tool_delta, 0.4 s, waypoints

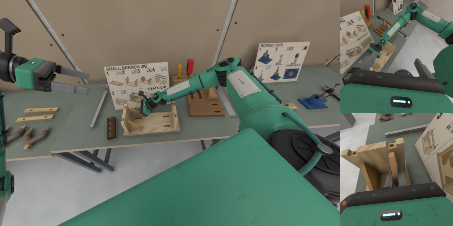R -227 602 467, -82 57 -8, -9 1 100, 11. L -269 230 301, 80 52 30, 46 -21 -87, 110. Base. Camera 677, 0 79 61, 100 0 0

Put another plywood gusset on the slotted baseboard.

R496498517500500500489 L500500500500500500500 B500500500
